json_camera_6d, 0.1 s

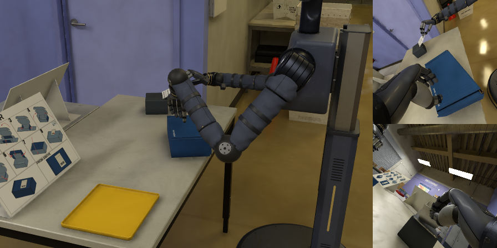R -25 -188 2199, -81 56 -14, -38 -69 -61, 0, tips 16 42 123, 21 53 125, 5 51 125, -12 46 120, -27 49 110. L -10 -29 1755, 8 91 41, 11 40 -91, 32, tips 15 -23 124, 21 -71 125, 4 -71 125, -13 -71 122, -28 -73 109. Base. Camera 1572, 1 -92 -39
{"right": {"position": [-0.025, -0.188, 2.199], "rotation": [0.441, 0.449, -0.778, -0.377, -0.694, -0.614], "gripper": 0.000, "thumb": [0.016, 0.042, 0.123], "index": [0.021, 0.053, 0.125], "middle": [0.005, 0.051, 0.125], "ring": [-0.012, 0.046, 0.120], "little": [-0.027, 0.049, 0.110]}, "left": {"position": [-0.010, -0.029, 1.755], "rotation": [0.991, -0.119, 0.064, 0.107, 0.402, -0.909], "gripper": 0.032, "thumb": [0.015, -0.023, 0.124], "index": [0.021, -0.071, 0.125], "middle": [0.004, -0.071, 0.125], "ring": [-0.013, -0.071, 0.122], "little": [-0.028, -0.073, 0.109]}, "base": [0.000, 0.000, 0.000]}

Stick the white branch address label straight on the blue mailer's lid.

{"right": {"position": [-0.006, -0.212, 2.184], "rotation": [0.442, 0.448, -0.777, -0.374, -0.696, -0.613], "gripper": 0.000, "thumb": [0.017, 0.059, 0.116], "index": [0.020, 0.042, 0.120], "middle": [0.005, 0.045, 0.122], "ring": [-0.012, 0.046, 0.120], "little": [-0.027, 0.049, 0.110]}, "left": {"position": [-0.010, -0.029, 1.755], "rotation": [0.991, -0.118, 0.064, 0.107, 0.402, -0.909], "gripper": 0.032, "thumb": [0.015, -0.023, 0.125], "index": [0.021, -0.071, 0.125], "middle": [0.004, -0.070, 0.125], "ring": [-0.013, -0.071, 0.122], "little": [-0.028, -0.073, 0.109]}, "base": [0.000, 0.000, 0.000]}
